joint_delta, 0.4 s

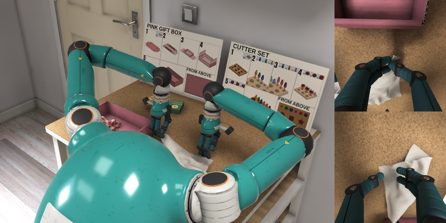R joints 115 42 -63 108 94 -100 -92, 434 -6 71, 0 0 -100, -100 -6 0, 27, tips 0 -23 145, 12 21 146, -12 22 147. L joints 135 82 -97 128 -74 78 71, 412 196 70, -1 0 -100, 100 -1 -1, 0, tips 0 4 142, 12 -6 145, -12 -6 145. Torso joints 345. Base. Camera -496 -550 897, 67 53 -53, 62 -78 0

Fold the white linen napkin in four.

R505485498488497500504499t500500500i500500500m500501500 L505530507496512520470500t500491495i500508497m500508496
